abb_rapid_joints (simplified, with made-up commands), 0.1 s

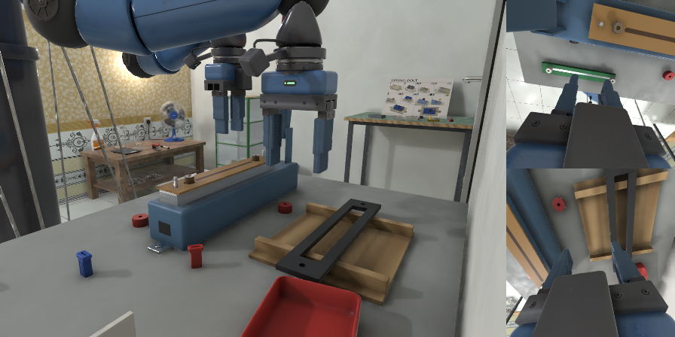R joints -7 22 79 0 -100 -60, 565 -153 117, 0 0 -100, 93 -38 0, 66. L joints -29 5 106 0 -111 6, 411 35 137, 0 0 -100, -38 -92 0, 40. Torso joints 759. Base. Camera 601 -612 224, -20 95 -25, 98 21 1
T_ROB_R: MoveAbsJ [-7.4,21.8,78.5,-0.1,-100.1,-60.5], v10, fine, tool0;
T_ROB_R: g_MoveTo 66.1;
T_ROB_L: MoveAbsJ [-28.7,4.7,105.7,-0.2,-110.6,6.2], v10, fine, tool0;
T_ROB_L: g_MoveTo 40.2;
Set_torso [759.2];
Set_base [0.0,0.0,0.0];

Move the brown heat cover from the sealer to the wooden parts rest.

T_ROB_R: MoveAbsJ [-10.5,15.3,90.5,0.0,-106.0,-57.3], v500, fine, tool0;
Set_base [0.1,-0.1,0.0];
